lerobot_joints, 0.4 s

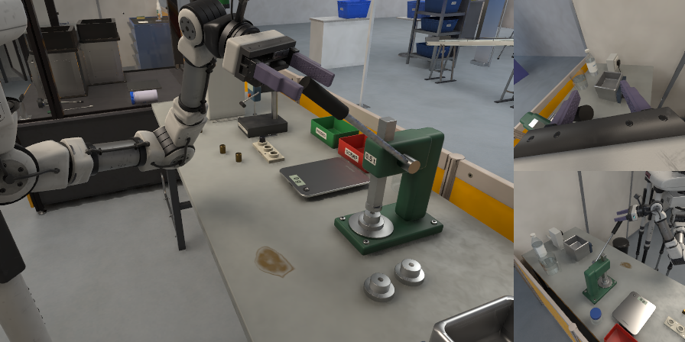R joints 16 72 36 117 103 76 -13, 419 -496 398, -26 -91 -31, -96 27 0, 74. Torso joints 629. Camera -83 -639 539, 80 36 -48, 41 -91 -2
{"j1.pos": 15.6, "j2.pos": 72.3, "j3.pos": 35.8, "j4.pos": 117.4, "j5.pos": 103.5, "j6.pos": 76.2, "j7.pos": -13.1, "grip.pos": 67, "t1.pos": 629.1}

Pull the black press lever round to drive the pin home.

{"j1.pos": 20.2, "j2.pos": 85.0, "j3.pos": 35.6, "j4.pos": 96.5, "j5.pos": 102.7, "j6.pos": 76.7, "j7.pos": -8.0, "grip.pos": 67, "t1.pos": 629.1}
